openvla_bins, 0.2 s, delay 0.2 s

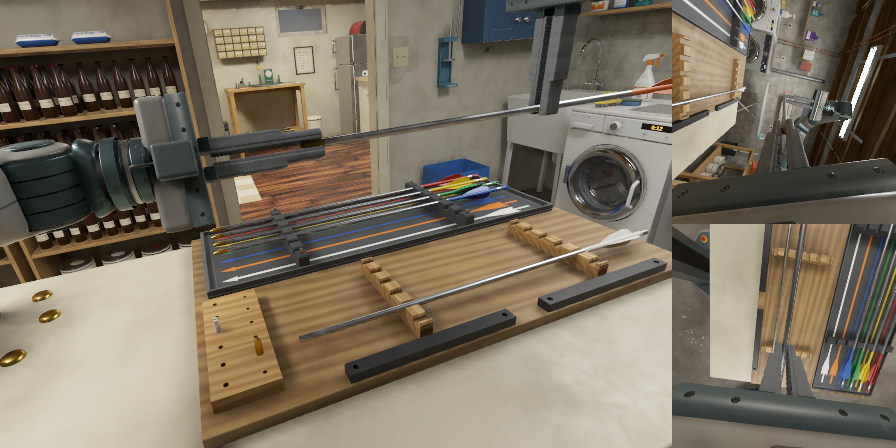R 285 -164 517, 7 91 41, -35 -36 86, 8. L -28 -89 422, 93 -21 29, -19 -98 -8, 8. Base. Camera 373, -7 -91 -42

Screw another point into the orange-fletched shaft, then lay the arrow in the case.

128 128 128 128 128 128 0 129 128 128 214 110 156 0 128 128 128
